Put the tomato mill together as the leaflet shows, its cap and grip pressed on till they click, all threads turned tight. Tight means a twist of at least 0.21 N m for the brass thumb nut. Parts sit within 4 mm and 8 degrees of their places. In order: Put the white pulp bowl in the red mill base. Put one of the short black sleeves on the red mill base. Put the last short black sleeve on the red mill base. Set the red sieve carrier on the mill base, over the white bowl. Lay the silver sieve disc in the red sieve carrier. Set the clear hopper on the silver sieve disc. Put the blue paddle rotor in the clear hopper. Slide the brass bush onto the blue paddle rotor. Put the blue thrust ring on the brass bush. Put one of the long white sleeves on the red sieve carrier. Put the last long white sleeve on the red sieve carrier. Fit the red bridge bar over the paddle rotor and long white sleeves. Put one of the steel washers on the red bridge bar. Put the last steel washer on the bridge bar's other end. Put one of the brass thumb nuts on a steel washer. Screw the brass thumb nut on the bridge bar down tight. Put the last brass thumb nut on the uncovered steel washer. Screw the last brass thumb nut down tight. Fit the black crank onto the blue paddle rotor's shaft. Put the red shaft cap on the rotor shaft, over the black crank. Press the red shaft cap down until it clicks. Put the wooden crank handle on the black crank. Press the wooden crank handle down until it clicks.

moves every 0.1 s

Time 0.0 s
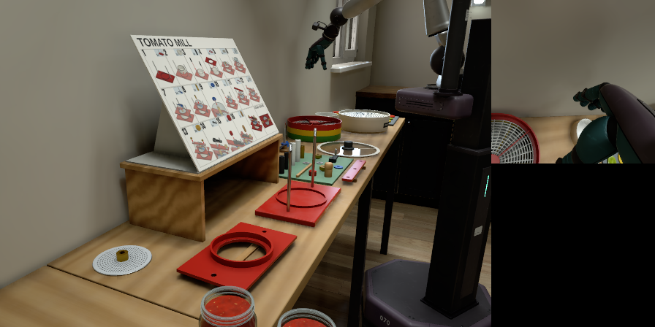C517 R580523706500600500450500586096t515488623i521606624m504606625r487607622l472604602e659431635

R502499500
hold
Re502503500
R501498499e504507499
Re506511498
Re508515498
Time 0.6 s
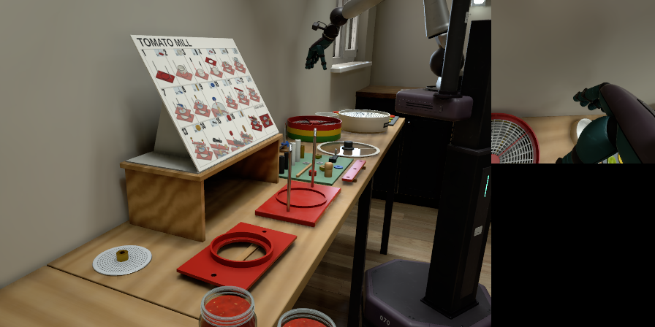C517 R580523705500600500450500586096t515488623i521606624m504606625r487607622l472604602e660433634

Re509518498
Re509520498
Re509521498
Re509522498
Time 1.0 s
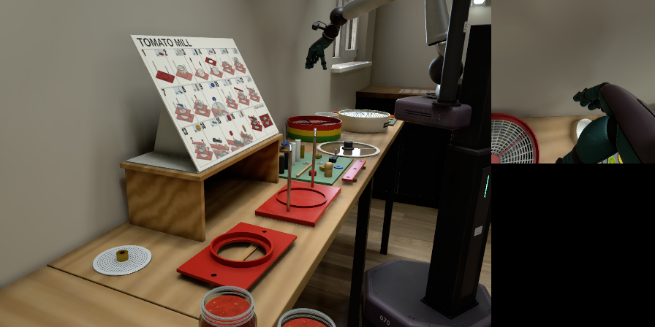C517 R580523705500600500450500586096t515488623i521606624m504606625r487607622l472604602e663439634

Re508522498
Re507521498
R502499500e506519498
R502500500e504516498
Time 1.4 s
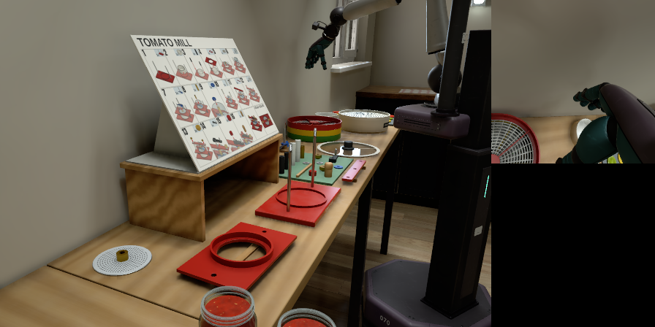C517 R580523705500600500450500586096t515488623i521606624m504606625r487607622l472604602e666446633

Re503512499
hold
hold
hold
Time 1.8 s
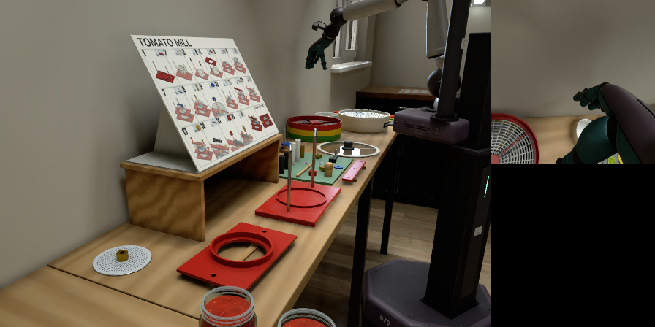C517 R580523706500600500450500586096t515488623i521606624m504606625r487607622l472604602e666449633

hold
R516500492
R530500485
R539499480
R538499482
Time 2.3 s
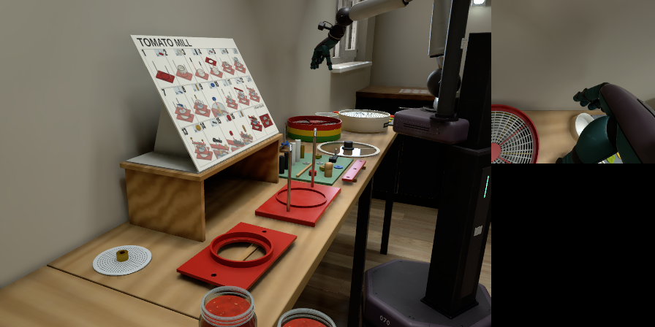C517 R587523702500600500450500587096t515488623i521606624m504606625r487607622l472604602e674447630

R525499488
R513500494
hold
hold
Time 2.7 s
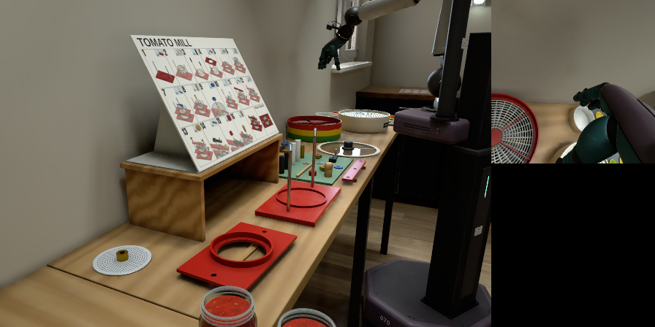C517 R593523699500600500450500586096t515488623i521606624m504606625r487607622l472604602e680447628

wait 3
R502499500
R503498500
hold
hold
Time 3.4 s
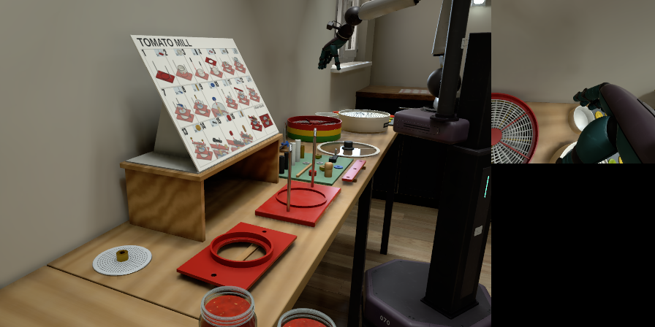C517 R594523699500600500450500586096t515488623i521606624m504606625r487607622l472604602e680447628

hold
hold
B499499503
B497497513
B494495526
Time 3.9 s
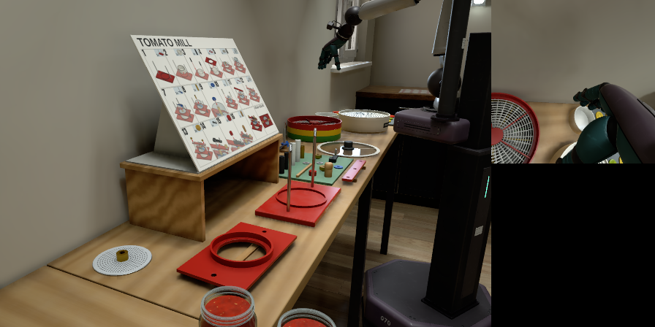C517 R593523697500600500449500586096t515488623i521606624m504606625r487607622l472604602e681447628

B491492540
B488489552
B486486562
B484484569
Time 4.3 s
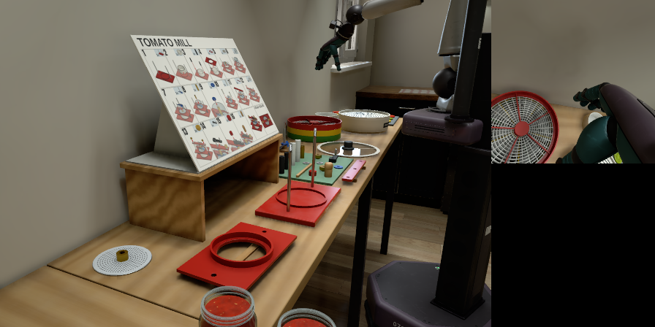C517 R588523680500600500437500577096t515488623i521606624m504606625r487607622l472604602e685447624

B483484574
B483484576
B484484574
R501500500 B485484570
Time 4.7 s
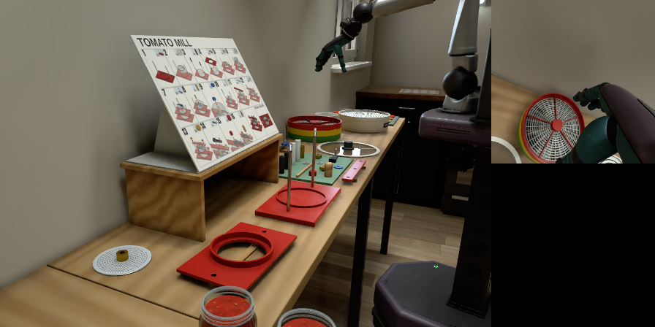C517 R586523652500600500421500561096t515488623i521606624m504606625r487607622l472604602e693447619

B486486563
B488488555
B490491543
B493494530
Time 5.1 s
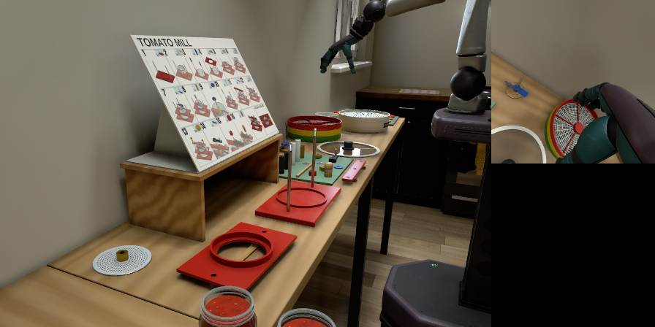C517 R588523631500600500412500547096t515488623i521606624m504606625r487607622l472604602e699447617

B496497516
hold
hold
hold
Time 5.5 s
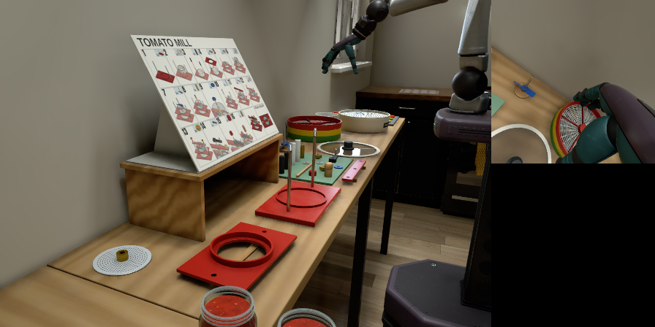C517 R589523628500600500411500545096t515488623i521606624m504606625r487607622l472604602e700447616

hold
hold
Rt500499500i500502500
Rt500493497i500508496m500504498r500502499
Rt499485492i500517490m500513492r500509495l500505497
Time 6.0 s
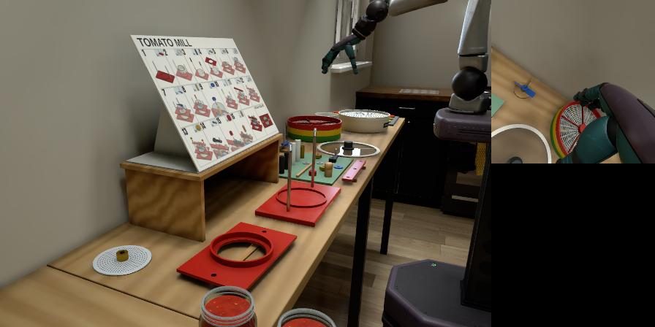C517 R589523628500600500411500545096t515486622i521607624m504607625r487607621l472604602e700447616

Rt499480487i500521486m500516489r500515491l499512491
Rt500483486i500518485m500515488r500516489l499515488
Rm500513490r500515488l498515486
Rt501495495r500510491
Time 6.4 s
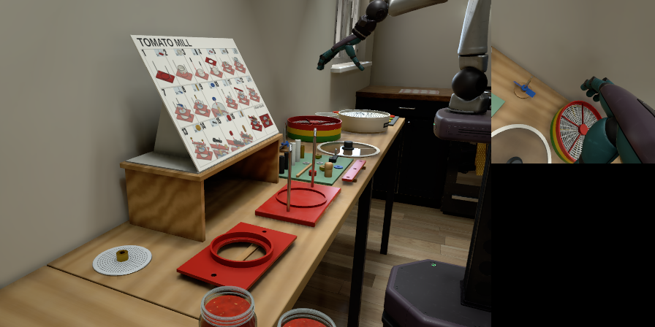C517 R589523628500600500411500545096t515465608i521628609m504626611r487625609l471619591e700447616

Rl498506493
hold
R503503510500501500500t500505504i500496504m500495504r500495504l501496504
R505509527500502500500
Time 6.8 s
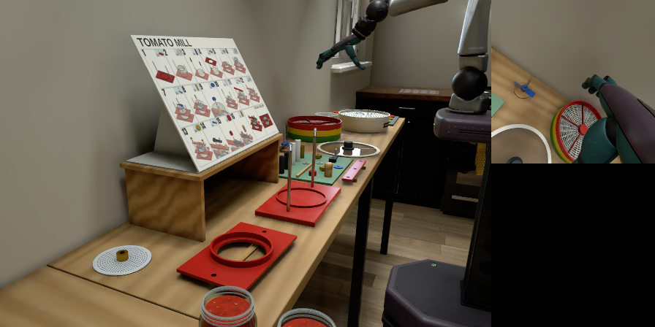C517 R589523629500600500411500545096t515464607i521628608m504629609r487630605l470622587e700447616

R507515545500505500500t500504504i500496504m500495504r500496504
R509519558500509501500t500503503i500496503m500496503r500497503
R510522564500512501500
R510523566501513501500i500499501m500500501
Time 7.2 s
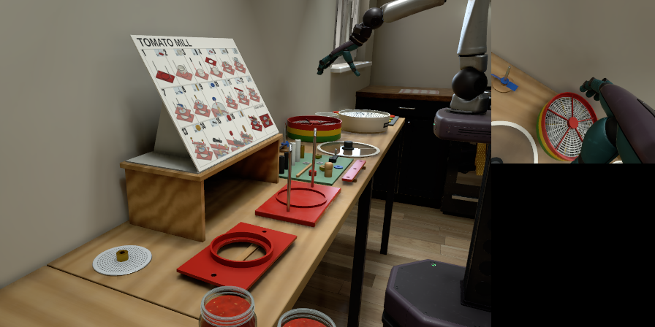C517 R591529646500600500415500553096t515470612i521623613m504623614r487624610l472616593e698447617

R510523567501513501500t500507504i500495503m500498501
R510523567501514501500t500501501i501500500m500499500
R510523567501514501500t500506503i500496502m500497501
R510523567501514501500t500497498i500502499m500501500
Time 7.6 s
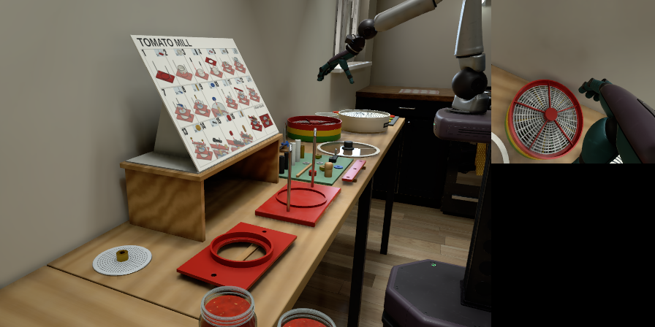C517 R594537668499600501425499566096t515474615i521621614m504622615r487624611l472616593e690448618

R510522567501514501500
R511522567501514501500
R511523567501513501500
R511523566501513501500
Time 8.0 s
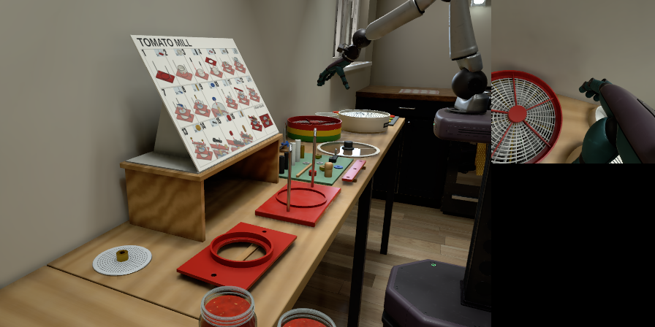C517 R597545691499600502436498577096t515471613i521622613m504623615r487624611l472616593e679451623

R510523566501514501500
R510523566501514500500
R510523566501514501500
R510523566501514501500
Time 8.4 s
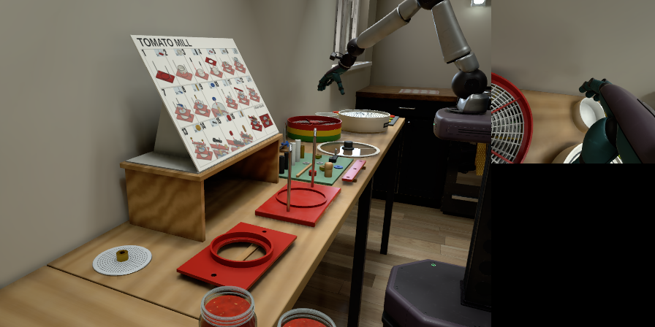C517 R600554714499600502450497586096t515471613i521622613m504623615r487624611l472617593e667457633

R511523566501514501500
R510523566501514500500
R510524566501513500500
R510525565501514501500
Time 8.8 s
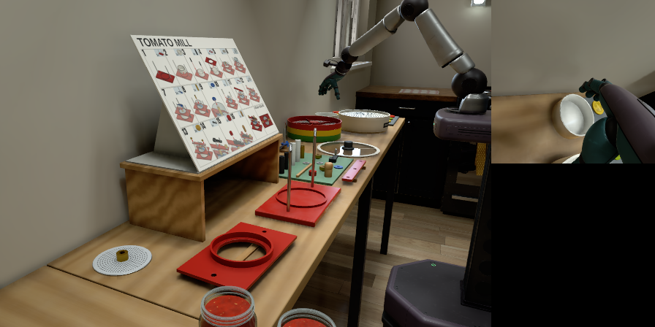C517 R603562737499600503464497593096t515471613i521622613m504623615r487624611l472617593e658467645

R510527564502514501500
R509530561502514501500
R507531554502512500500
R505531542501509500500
